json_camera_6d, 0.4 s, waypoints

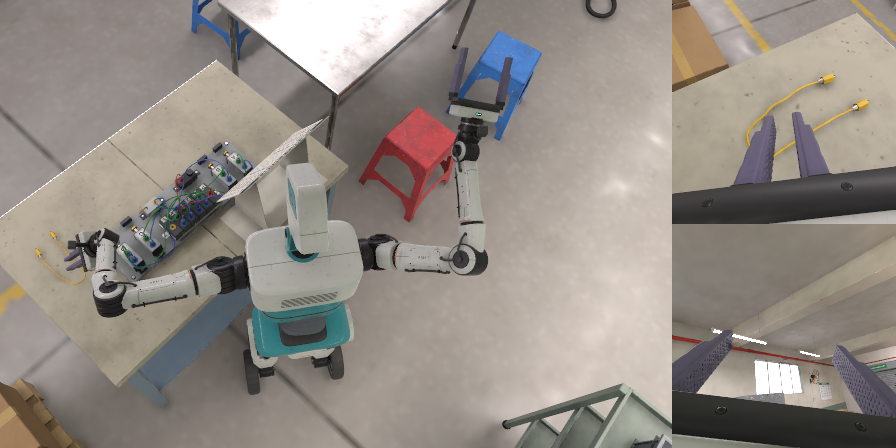R 405 -449 1527, 17 -96 -22, 94 9 33, 128. L -923 138 1966, -74 34 59, -31 -94 15, 22. Base. Camera 1995, 10 -43 -90
{"right": {"position": [0.405, -0.449, 1.527], "rotation": [0.293, 0.258, -0.921, 0.941, 0.093, 0.326], "gripper": 0.128}, "left": {"position": [-0.923, 0.138, 1.966], "rotation": [-0.603, 0.066, -0.795, -0.307, -0.939, 0.154], "gripper": 0.022}, "base": [0.000, 0.000, 0.000]}

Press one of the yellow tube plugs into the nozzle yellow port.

{"right": {"position": [0.405, -0.450, 1.527], "rotation": [0.293, 0.257, -0.921, 0.941, 0.094, 0.325], "gripper": 0.128}, "left": {"position": [-0.951, 0.072, 1.970], "rotation": [-0.472, -0.247, -0.847, 0.174, -0.967, 0.185], "gripper": 0.022}, "base": [0.000, 0.000, 0.000]}
